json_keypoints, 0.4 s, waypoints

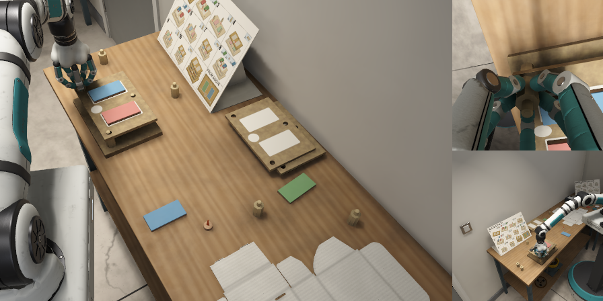R 93 706 99, 0 0 -100, 72 -69 0, 22, tips 0 -19 146, 17 -6 146, 11 15 146, -11 15 146, -18 -6 146. Base. Camera 306 -334 984, 15 62 -77, 98 -19 4
{"arm": {"points": [92.3, 705.7, 218.9, 77.7, 720.5, 98.9, 107.7, 691.8, 98.8], "thumb": [0.0, -18.7, 146.3], "index": [17.4, -5.8, 146.5], "middle": [10.8, 15.0, 146.5], "ring": [-11.3, 15.4, 146.2], "little": [-18.3, -5.9, 146.3]}, "base": [0.0, 0.0, 0.000]}

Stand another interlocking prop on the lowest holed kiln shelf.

{"arm": {"points": [92.1, 705.6, 216.8, 76.8, 720.9, 96.8, 108.1, 691.0, 96.9], "thumb": [0.0, -19.2, 146.9], "index": [18.6, -5.8, 146.6], "middle": [11.0, 16.2, 146.6], "ring": [-11.4, 16.5, 146.2], "little": [-19.3, -5.9, 146.3]}, "base": [-0.1, 0.1, 0.000]}
